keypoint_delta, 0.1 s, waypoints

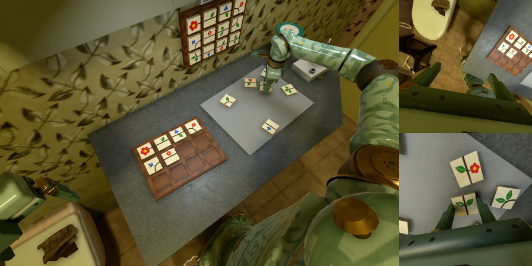R 290 644 596, 1 100 1, 19 -1 98, 51. L -276 362 24, 0 100 0, 67 0 74, 110. Base. Camera 682, -1 88 48, 100 1 0

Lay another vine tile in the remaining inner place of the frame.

R483471486501500505500500496 L500500500 B500500500
